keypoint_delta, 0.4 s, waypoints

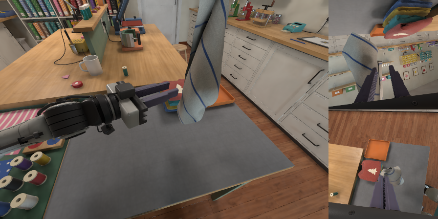R 80 -3 297, 24 91 33, 31 25 -92, 2. L 17 226 307, 79 15 59, -60 -2 80, 32. Base. Head 0 46. Camera 1257, 0 72 70, 100 0 0

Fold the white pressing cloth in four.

R500500500502501496499499504 L529507507483496512490497518 B500500500 E500501
